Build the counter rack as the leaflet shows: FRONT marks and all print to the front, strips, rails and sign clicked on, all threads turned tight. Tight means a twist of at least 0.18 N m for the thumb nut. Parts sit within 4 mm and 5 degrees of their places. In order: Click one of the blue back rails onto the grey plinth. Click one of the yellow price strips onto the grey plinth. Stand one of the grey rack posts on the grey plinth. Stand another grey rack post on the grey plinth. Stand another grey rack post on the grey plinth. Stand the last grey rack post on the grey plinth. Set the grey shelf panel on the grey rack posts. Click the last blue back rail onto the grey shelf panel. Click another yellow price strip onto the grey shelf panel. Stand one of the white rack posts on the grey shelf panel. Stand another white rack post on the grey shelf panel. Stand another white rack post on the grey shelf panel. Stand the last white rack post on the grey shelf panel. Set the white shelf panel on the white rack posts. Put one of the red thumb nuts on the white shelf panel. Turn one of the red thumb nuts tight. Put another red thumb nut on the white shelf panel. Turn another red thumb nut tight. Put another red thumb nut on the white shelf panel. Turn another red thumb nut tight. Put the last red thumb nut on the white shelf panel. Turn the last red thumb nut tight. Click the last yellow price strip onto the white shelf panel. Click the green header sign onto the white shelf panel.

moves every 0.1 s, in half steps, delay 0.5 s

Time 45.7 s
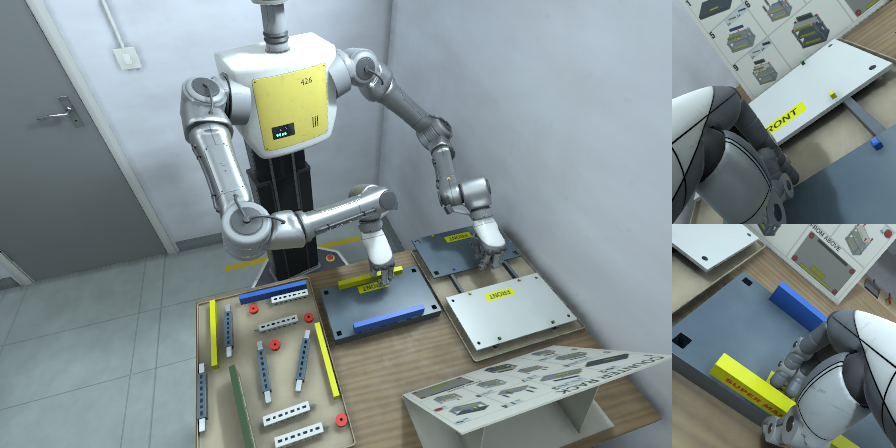C545 R524702407498600504531505405026t515529635i525571636m506571636r489547560e444631383 L601707416505598480473521594000t522453587i519450634m507453580r489456571e580665537

R452466443i500501500r500499505
R434476424
R427482417r500499502
R430488425509502495500
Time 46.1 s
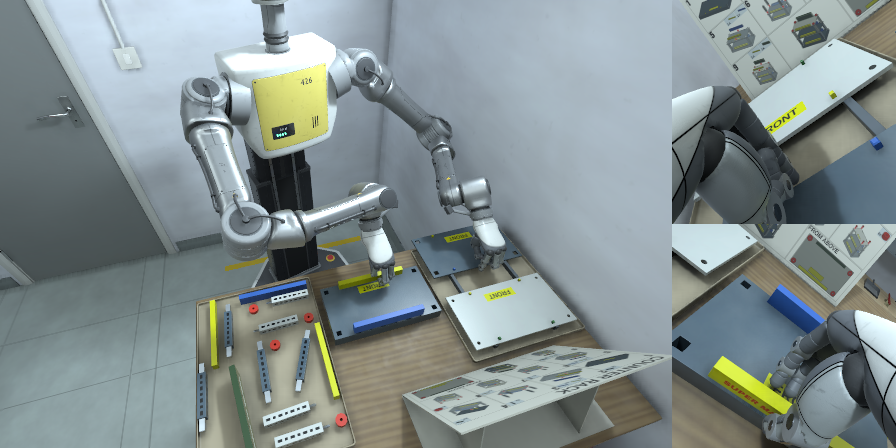C545 R523699407498600504531505405026t515529635i526572635m506572636r489545565e444630383 L601707415505598480473521594000t522453587i519450634m507453580r489456571e580665537

R438492433518506490500e392494482
R446494445528510488500
R450496452532514488500
R453496454535516490500
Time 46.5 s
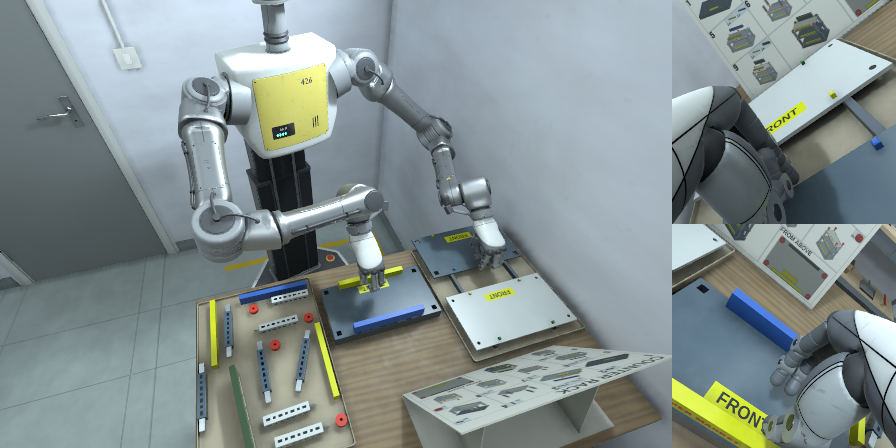C545 R515693397498600504531504405028t515529635i526573635m507573636r489544571e433624377 L601707415505598480473521594000t522453587i519450634m507453580r489456571e580665537

R453498454535518492500
R451498454534522494500
R449498455530524497500
R447500455528526502500
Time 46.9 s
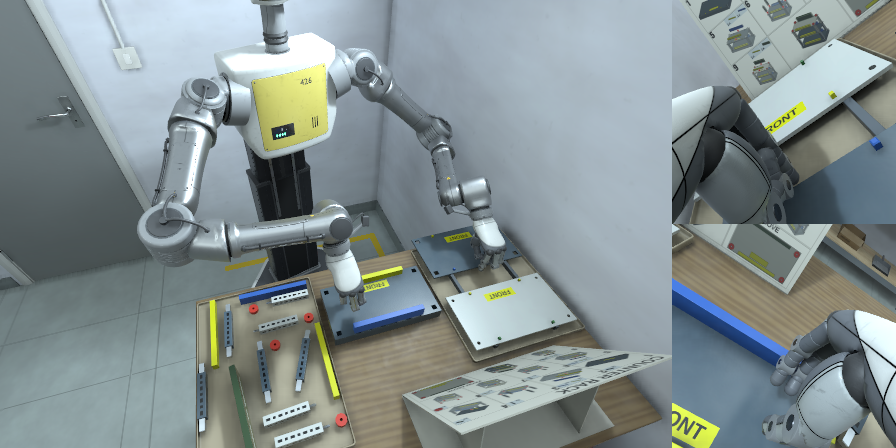C545 R502691382505598519527517405028t515529635i526573635m507573636r489544571e412621372 L600707415505598480473521594000t522453587i519450634m507453580r489456571e580665537

R445500456526530505500
R444500458521532508500
R444498460514532512500
R446500466509534516500
